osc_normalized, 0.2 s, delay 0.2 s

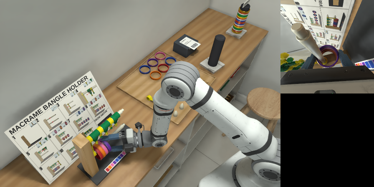R 510 391 102, 48 87 -10, -17 -2 -98, 68. Base. Camera 15 547 1015, 54 -36 -76, -56 -83 0

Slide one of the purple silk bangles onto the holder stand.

[0.000, 0.000, 0.000, 0.000, 0.000, 0.000, -0.05, 0.000, 0.000, 0.000]
